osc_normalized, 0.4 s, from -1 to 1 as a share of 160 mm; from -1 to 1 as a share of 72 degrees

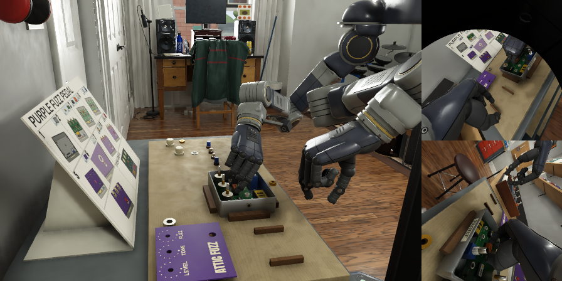R 490 23 49, 43 7 -90, 1 100 8, 8, tips 16 30 124, 16 62 126, 6 45 63, -10 43 56, -22 42 51. L 396 226 131, 2 -1 -100, -91 41 -3, 12, tips 15 -28 125, 15 -66 126, 6 -44 74, -10 -40 66, -21 -39 60. Base. Camera 669 680 405, -17 -93 -34, -99 17 1

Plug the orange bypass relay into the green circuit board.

[0.006, 0.012, 0.000, -0.037, 0.051, 0.001, 1.00, 0.000, 0.000, 0.000, 0.000, 0.000, 0.000, 0.000, 0.000, 0.000, 0.000, 0.000, 0.000, 0.000, 0.000, 0.000, 0.000, 0.000, 0.000, 0.000, 0.000, 0.000, 0.74, 0.000, 0.000, 0.000, 0.000, 0.000, 0.000, 0.000, 0.000, 0.000, 0.000, 0.000, 0.000, 0.000, 0.000, 0.000, 0.000, 0.000, 0.000]
